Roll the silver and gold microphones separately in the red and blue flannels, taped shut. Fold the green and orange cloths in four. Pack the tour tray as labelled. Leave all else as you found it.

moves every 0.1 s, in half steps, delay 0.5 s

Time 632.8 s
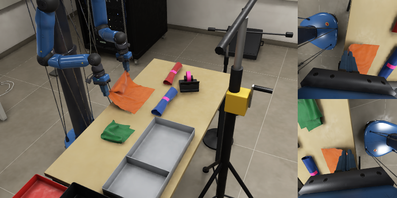C537 R425771621517597485415522547005e338719652 L454767679509599495587489452002e411723751

hold
R507498496501500497500 L507498496501500502500
R515496495502500495500 L514496493503500505500
R522496491503498492500 L521496489504498507500
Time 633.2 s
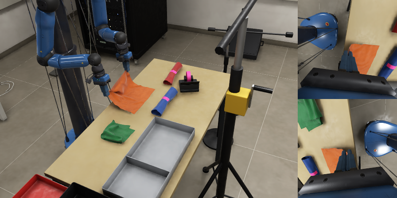C537 R425771621517597485415523547005e338719652 L454767679509599495587490452002e411723751

R526498489504498489500 L525498487505498506500
R528498488503498487500 L528498488505500506500
R529496487503498487500 L529496487504500507500
R529496487503498487500 L529496486504500507500
R529498487503498487500 L529498487504500509500
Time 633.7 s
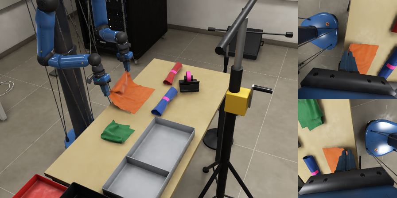C537 R426771620519597485415524547005e339719652 L456766679507600496587492451002e412723749

R529500487503496487500 L529502487504500507500
R529502487503496487500 L529504487504500507500
R531504487503498487500 L529508487504500507500
R531506487503498487500 L529510487505500506500
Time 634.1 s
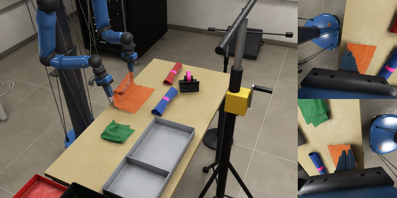C537 R432770618528595488417530546005e341720653 L462766676502600499588498452002e416724741

R529510487503496487500 L529514487505500506500
R529512487503496487500 L529516486504500507500
R529512487503496487500 L527516487503500505500
R528512488504496489500 L528518488503500505500
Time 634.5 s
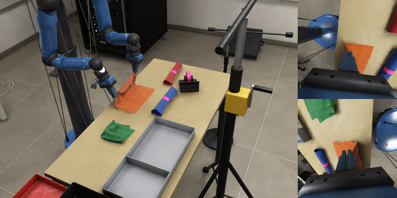C537 R439771615537592491419537545005e345721654 L468766673496600502587505452002e422723733

R526514489502496490500 L526518489503500505500
R524514490501496488500 L523518488503500505500
R522516491502496490500 L521522489503500505500
R522518491502496490500 L521524492503500505500
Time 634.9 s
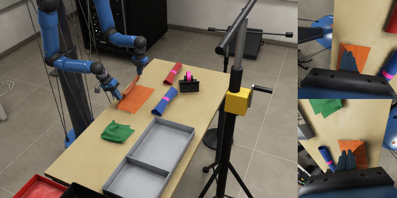C537 R445772612545589493421543544005e349722653 L474769670491599506587510452002e428722726

R521520489502496490500 L521524492503500505500
R520520490502498490500 L518524491503500505500
R517520494501498493500 L516524492502500504500
R515518495502498495500 L515524495502500504500
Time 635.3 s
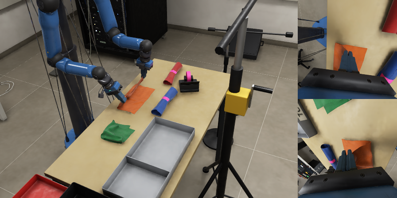C537 R452776609553584497424549542005e352722652 L481773667486599508586516452002e434720721

R513516494502498495500 L513522496
R511516495500498496500 L512522496
R510516497501498497500 L510522497501500502500
R510516497503498496500 L509520496
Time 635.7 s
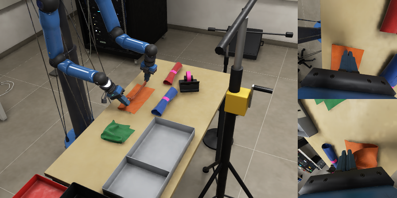C537 R457780607559580500427554541005e356723651 L485779665482598510585521453002e440718716

R508514498 L507518496
R505512497500498500500 L505516497
R504510498500498500500 L504514498
R502510499 L502512499
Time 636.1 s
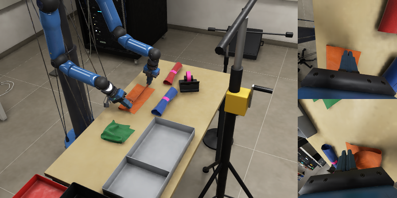C537 R460785606563578502428557540005e358723649 L488785664480597511585523453002e444716713

R502506499 L502508499
R502504499 L500506500
L500504500
hold
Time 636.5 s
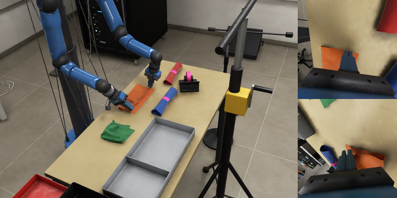C537 R462788605564577503428557540005e361723647 L490789663479597512585524453002e446715711

hold
R500498500500500500510 L500502500500500500510
R502498499500500500509 L500502500500500500512
R505498497 L502502499
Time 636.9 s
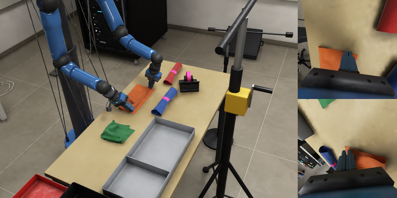C537 R463790605564577504428557540005e362724647 L490791663479597512585524453002e447714710

R505496497500500500513 L504500498500500500514
R505496497 L505498497
R505496497500500500508 L505496497
R504496498 L507494496
R502496499 L507492496500500500503
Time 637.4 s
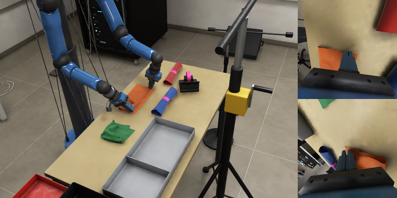C537 R463789605564577504428557540005e362724647 L491791663479597512585524453002e447714710

R500494496 L505492497
R496492491 L505490497499500498500
R489490488 L505486497
R486490485 L503484496498500496503
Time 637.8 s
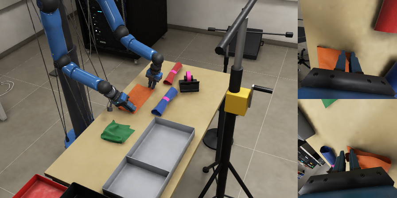C537 R464789604564577504428557540022e363724646 L492791662479597512585524453016e448713709

R485488483 L501484497
R483486484500500500503 L501486497498500496500
R485488488496500502500 L501488497499502498500
R485488488493500504504 L501490497499504498503
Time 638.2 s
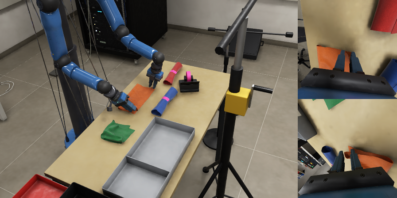C537 R464788603564577504428557540022e363724646 L493789662479597511585524453019e449713709

R485486488489500505500 L502490495497508499500
R487486488487500506500 L500490496497510499500
R488488490488500508500 L500492496497508499500
R489492492490500507500 L498494496498506501500
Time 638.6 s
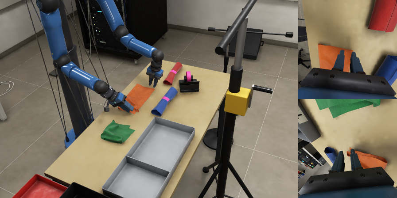C537 R460785599564577503428557540024e362724647 L494785661482598510586521452022e448714709

R494496496 L499496498500504500500
hold
hold
R503500501505506502500 L498502501499500498500
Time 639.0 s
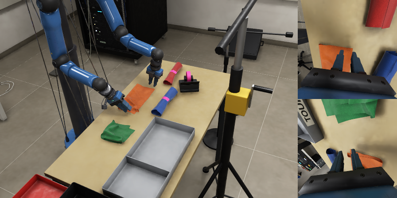C537 R457782597561579498426558535026e361723648 L494784660483598510583519448025e447714710

R504498503510512506500 L496506500497498495500
R504498504515514508500 L494508501496498493500
R506498504518518509500 L492510502496498493500
R507498505519520511500 L491510500494496492500
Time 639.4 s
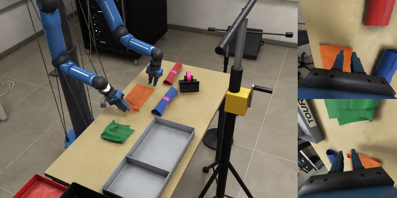C537 R456781596558581494424557533026e360723649 L494783659484598510581519445025e447714709

R508498507520522512500 L491510500494496492500
R509498504522524513500 L492512502496498491500
R510500506522524513500 L494512501496498491500
R510498506522524513500 L494512501496496493500
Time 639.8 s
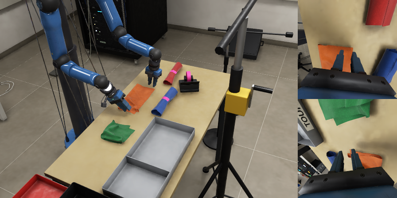C537 R457781596554584497426550545026e362724647 L493784660487599508583515446025e445715711

R508498507522526513500 L494512501497496495500
R508498507520526512500 L497510499498498496500
R511498508518526513500 L498508501499498498500
R511498508517526512500 L496510502499498498500
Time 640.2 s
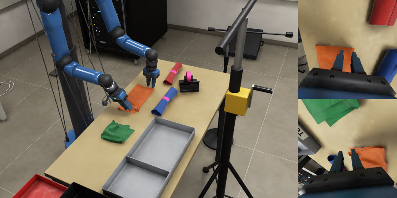C537 R459781597546589502431534564026e366724644 L491787660494600504585507447025e440718715

R510498506514524511500 L496512500499498498500
R508500507511522512500 L497510499499498498500
R507500505508522512500 L498508501499498498500
R507500505505522511500 L498508501499498498500
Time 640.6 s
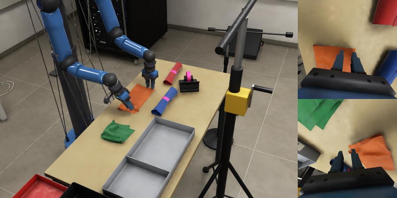C537 R461781599537592508443516581026e372723640 L490789660497600502586503449025e438719717

R508500507505522511500 L498508501499498498500
R508500507504522512500 L500506500
R507502505504522512500 L500504500
R507502505504522512500
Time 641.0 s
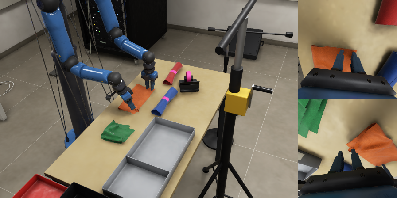C537 R463780601531595511459503591026e377723637 L490792660499600501587501450025e437719717

R508502507502524513500
R509504509502524513500
R508504507502522513500
R508502507502522513500
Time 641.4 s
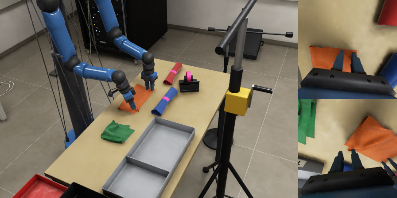C537 R464781602525596510473497596026e380722636 L489793660500600500587500451025e437719718

R508502507502524513500
R508504507504522512500
R507504505504520512497
R505504506502520513497
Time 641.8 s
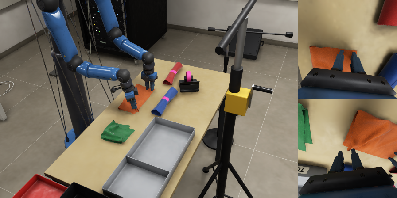C537 R466781604517598508494493600026e384721635 L489793660500600500587500451025e437719718

R506506508502520513500
R505504506501520511500
R504504504500518509500
R504506504500516509500
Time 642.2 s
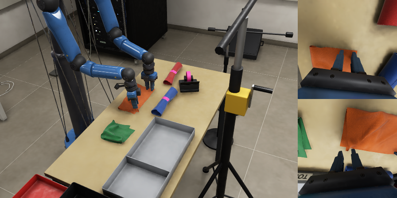C537 R468782605509599508512491599026e389720633 L489793660500600500587500451025e437719718

R502506504500514509500
R502506504499514507500
R504508503499514507500
R503510501497512508500
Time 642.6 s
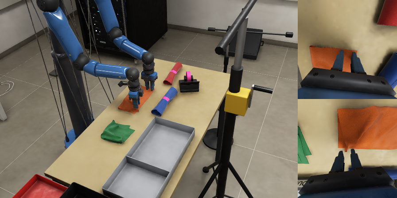C537 R469783607501600508528492596023e394718632 L489793660500600500587500451025e437719718

R500512500497512508500
R500512500496510506500
R501512502498508505500
R501512502499506503500
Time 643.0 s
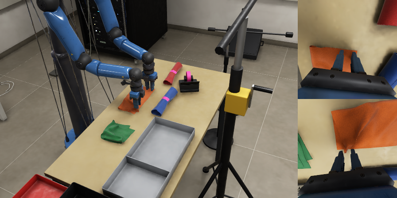C537 R470785608495600508539495592023e398717631 L489793660500600500587500451025e437719718

R502510499
R500510500
R500510500
R500510500
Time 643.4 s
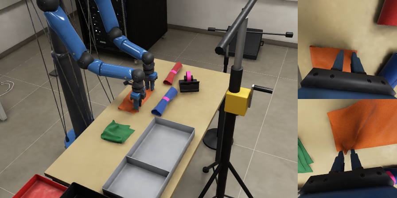C537 R470788608490599506547499588023e401716631 L489793660500600500587500451025e437719718

R502508499
R502506499
R500504500
hold
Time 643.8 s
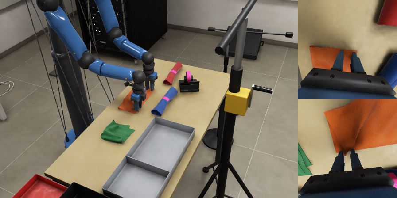C537 R470790608490599506549500587023e402715631 L489793660500600500587500451025e437719718

hold
hold
R499502498500500500495
R499502498500500500490
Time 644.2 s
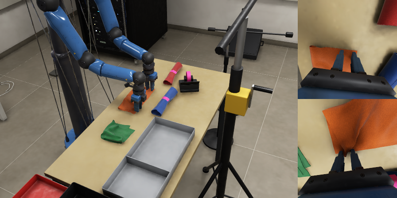C537 R470792608490599506548500588023e403715631 L489793660500600500587500451025e437719718

R499502498
R498500496500500500490
R498500496
R499500498500500500493
R500500500500500500493
R500500500500500500493
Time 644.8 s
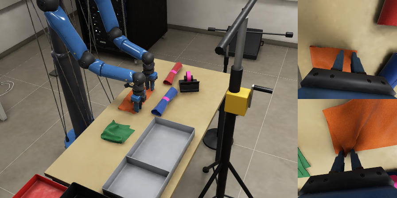C537 R470792608490599506548500588023e403715630 L489793660500600500587500451025e437719718

hold
hold
R502500499499500503495
hold
R500500500500500500500
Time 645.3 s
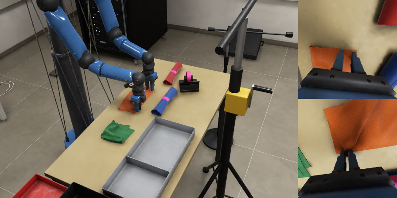C537 R469792607490599506548500588013e402715630 L489793660500600500587500451025e437719718

hold
R499500498
hold
hold
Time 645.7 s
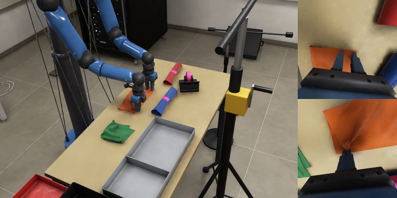C537 R469792607489599506548500588002e403715630 L489793660500600500587500451025e437719718

hold
hold
R499498498
R498498496501502497500
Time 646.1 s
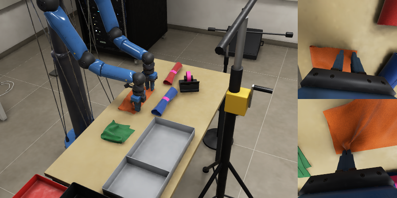C537 R469792607489599506548500588002e403715630 L489793660500600500587500451025e437719718

R496496497502502495500
R495494498503500492500
R493494499503500492500
R491496500504500494500
R493496499504500494500
R491498500505500493500
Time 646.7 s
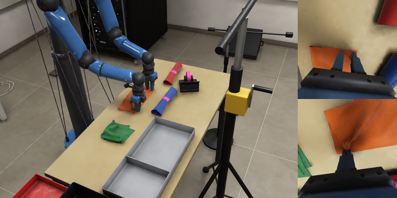C537 R469792606490599506549500587002e402715630 L489793660500600500587500451025e437719718

R491498500506502495500
R488500499506502495500
R488500499506500495500
R488500499506500495500
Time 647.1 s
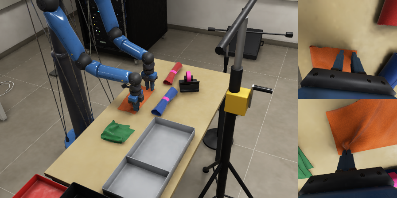C537 R468791606496600508549495587002e397717631 L489793660500600500587500451025e437719718

R487500502508500494500
R487500502508500494500
R489500501506500495500
R487500502506500495500
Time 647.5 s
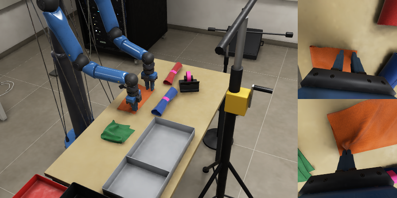C537 R465790606501599512549489586002e393719631 L489793660500600500587500451025e437719718

R489500501507502496500
R493500499505500497500
R494500501
hold
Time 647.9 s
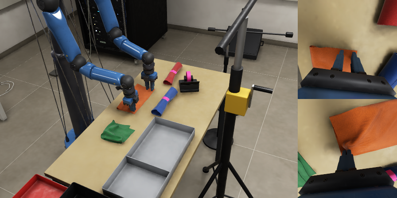C537 R463790606505598518548482586002e389720632 L489793660500600500587500451025e437719718

hold
hold
hold
R499500498500500500510
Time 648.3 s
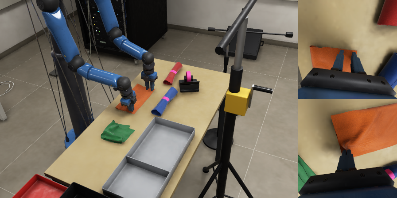C537 R460790607509597522548476584002e387721632 L489793660500600500587500451025e437719718

R498502496500500500512
R498502496
R497500495500500500515
R497500495
R498500496500500500503
R498500496
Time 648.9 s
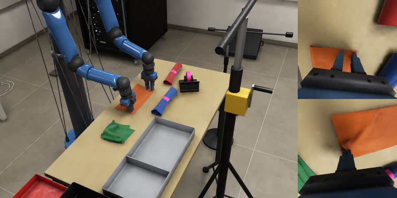C537 R460790607509597522548476585002e386721632 L489793660500600500587500451025e437719718

R498498496 L500502500
R499494498 L500498500
R499490498 L499492498500500500503
R497486499 L501484497500502500503
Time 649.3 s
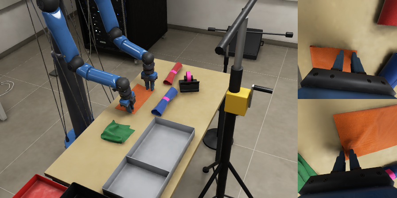C537 R459790606509597522548476584017e386721632 L489793660500600500587500451025e437719718

R497482499500500500504 L501478497500504500500
R496482502 L501478497500504500500
R496484502500500500506 L501480497500504500500
R495488507499500498500 L502486495500508500500
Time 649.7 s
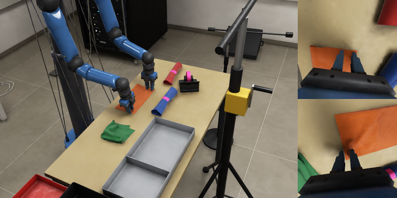C537 R459790605509597522548476584020e386721632 L489793660500600500587500451025e437719718

R494490510496500497500 L502490490500512500500
R489492519493500495500 L501490488500516500500
R488492524489500492504 L500492487500522500503
R487492531487502491500 L501492484500526500500
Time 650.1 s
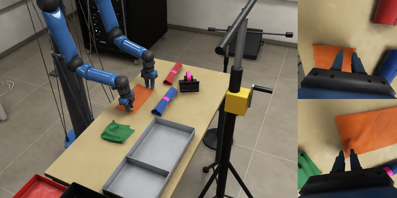C537 R458786605509597522548476584020e385721632 L490789659500600500586500449028e436719718

R485492537485502492500 L500492482501528502504
R485494537485500492500 L499492480501532502500
R488494538485500492504 L498494479500534500500
R489496537487500493500 L499496476500534500500
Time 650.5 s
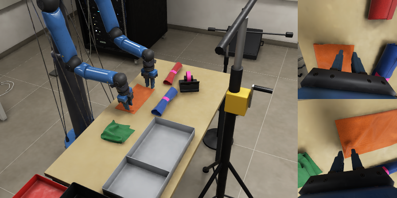C537 R457784607511597519547478585026e381722635 L490786657500600500582500442028e437719717

R491498536488500495500 L500496478499532503500
R496500536488502495500 L498498479499530503500
R498502537489502496500 L496498479500530500503
R500502540489502496500 L495498482500528500500
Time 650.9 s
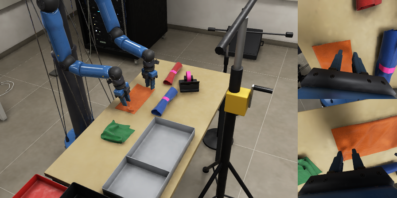C537 R454782615517598508547484587030e370724642 L490784653499600501567501425032e439718713

R502504544489502496500 L494500483500528500500
R502506544490502498500 L495500480498528501500
R504506538493502499503 L495500480499528503500
R505506533496500500500 L493500481501530502500
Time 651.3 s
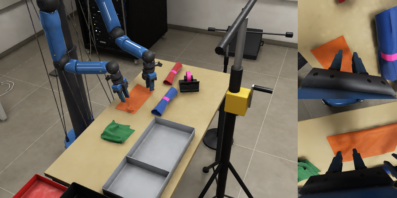C537 R452782623522598498547491588034e362724645 L490784648498600501546502411032e441716710

R506504526497500499500 L493500481500530500500
R507504519 L495502480498530501500
R507504514 L494502483499528503500
R507504514500500500500 L492500484501528502500
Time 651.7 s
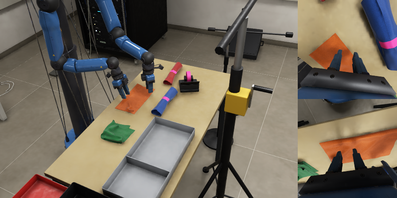C537 R452783632524597489548498588034e358723644 L489784644499600501525501403035e442715707

R506504513 L492500484500526500500
R506504513 L492502484498524501500
R505504511 L493504486498522501500
R504504509 L494504487500522500500
